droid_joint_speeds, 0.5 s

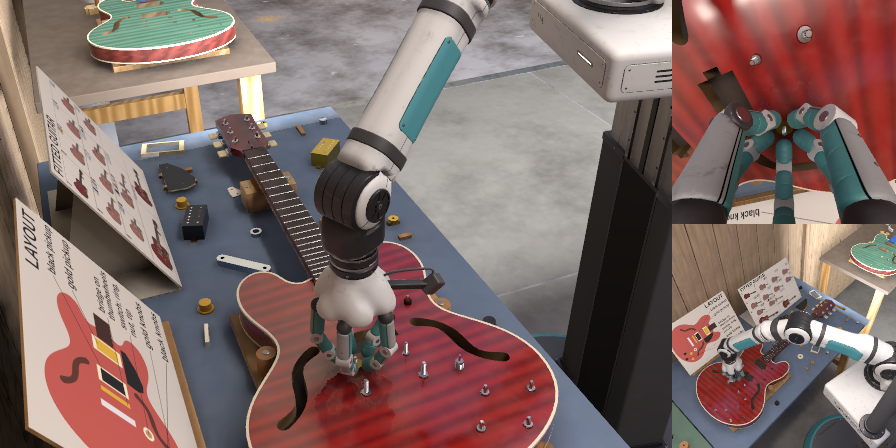R joints -40 70 62 0 49 12, 577 438 87, 0 0 -100, 88 47 0, 21, tips 0 -18 146, 18 -5 146, 11 15 146, -11 15 147, -18 -6 146. Torso joints 884. Base. Camera 691 1168 802, -11 -82 -56, -99 15 -3

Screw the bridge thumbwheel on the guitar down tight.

[0.00, 0.02, -0.01, 0.00, 0.00, -1.97, 0.87, 0.000, 0.000, 0.000, 0.000, 0.000, 0.000, 0.000, 0.000, 0.000, 0.000, 0.000, 0.000, 0.000, 0.000, 0.000, 0.000, 0.000, 0.000, 0.000]
